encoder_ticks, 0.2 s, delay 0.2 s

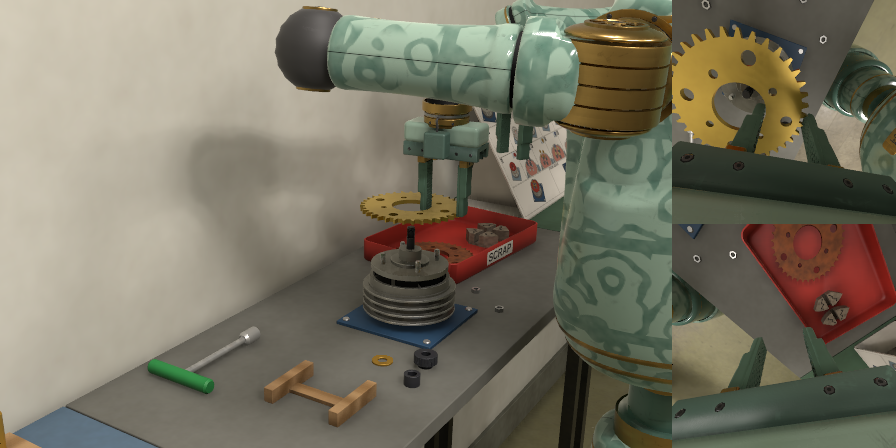R joints 81 70 -77 129 125 -114 36, 358 -295 1052, 0 0 -100, 87 -50 0, 45. L joints 97 14 -98 114 120 -99 45, 337 3 1031, -1 1 -100, -100 -8 1, 44. Torso joints 390. Base. Camera -196 1081 1402, 53 -79 -32, -83 -56 0
2970,2842,1177,3513,3466,748,2456,45,3157,2205,930,3343,3417,926,2557,44,390,0,0,2048

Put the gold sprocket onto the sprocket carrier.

2971,2844,1180,3514,3469,746,2456,45,3136,2199,919,3338,3380,937,2559,34,388,0,0,2048
